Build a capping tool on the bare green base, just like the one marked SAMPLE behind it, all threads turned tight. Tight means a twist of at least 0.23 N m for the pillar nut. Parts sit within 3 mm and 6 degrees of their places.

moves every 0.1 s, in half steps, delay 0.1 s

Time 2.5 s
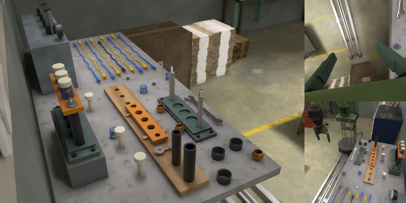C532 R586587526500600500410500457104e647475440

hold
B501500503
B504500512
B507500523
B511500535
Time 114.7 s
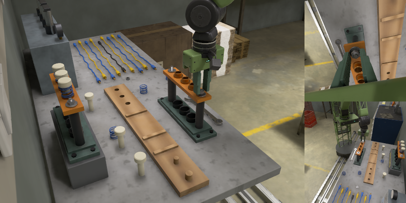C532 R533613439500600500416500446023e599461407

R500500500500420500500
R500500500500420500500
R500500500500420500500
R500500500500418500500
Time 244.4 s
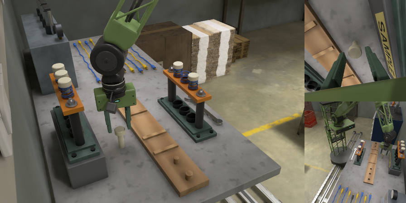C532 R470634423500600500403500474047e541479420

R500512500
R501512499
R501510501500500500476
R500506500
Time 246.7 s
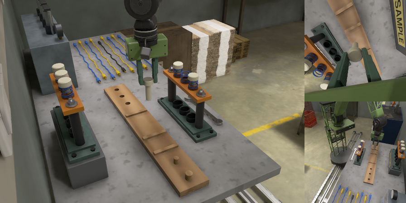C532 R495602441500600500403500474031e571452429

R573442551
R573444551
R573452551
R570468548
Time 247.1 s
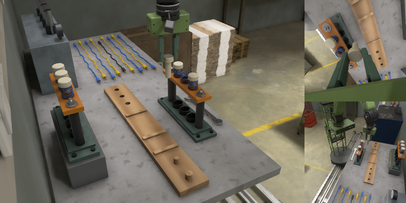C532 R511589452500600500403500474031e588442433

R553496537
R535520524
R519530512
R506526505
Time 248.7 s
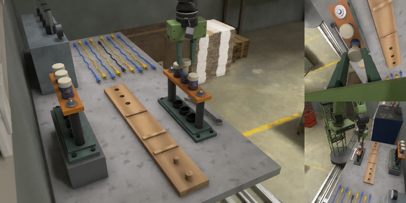C532 R523600461500600500403500474031e588443440

R500532500
R500520500
R500508500
hold
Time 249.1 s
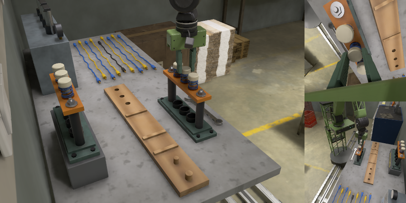C532 R523607461500600500403500474031e583446441

hold
R500500500
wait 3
R500500500500500500510
R500500500500500500509
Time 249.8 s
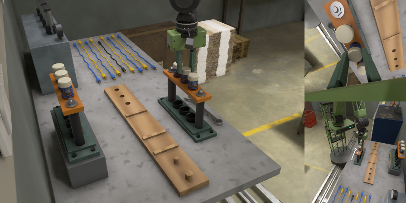C532 R523607461500600500403500474031e583447441

hold
hold
R500494500
R500478500
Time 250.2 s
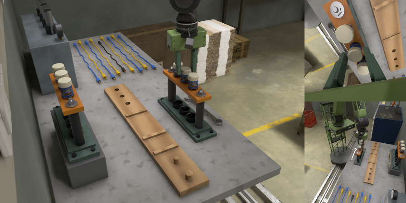C532 R523607461500600500403500474040e583447441

R503456500500500500540
R511432497
R524420492
R542422487
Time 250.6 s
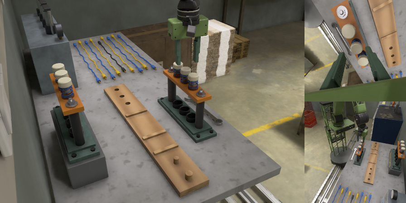C532 R525596460500600500403500474055e590442439

R554438482
R556458481
R547474484
R535486489
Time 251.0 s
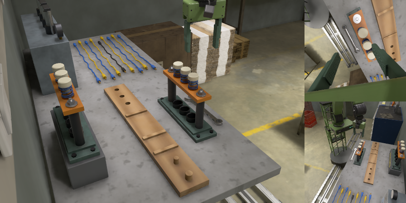C532 R536584457500600500403500474080e606433434

R522492493
hold
hold
R500498500
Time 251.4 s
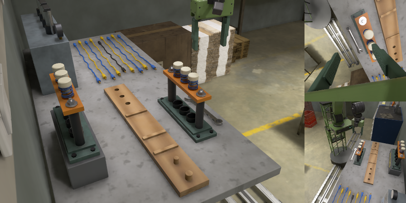C532 R540582456500600500403500474080e612431432

R500498500
hold
hold
hold
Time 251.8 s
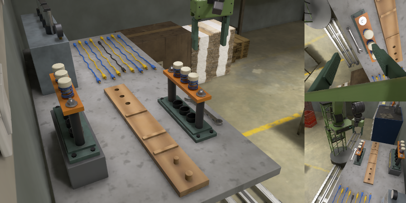C532 R540582456500600500403500474080e612431432

hold
hold
hold
hold
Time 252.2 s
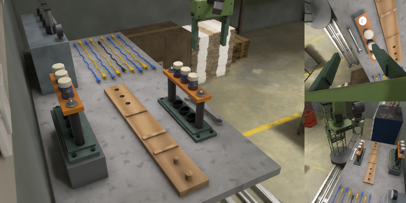C532 R540582456500600500403500474080e612431432

hold
hold
hold
hold
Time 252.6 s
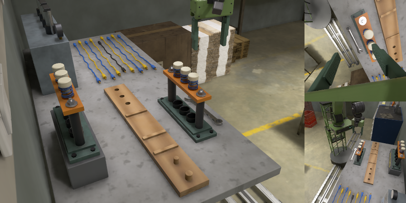C532 R540582456500600500403500474080e612431432

done
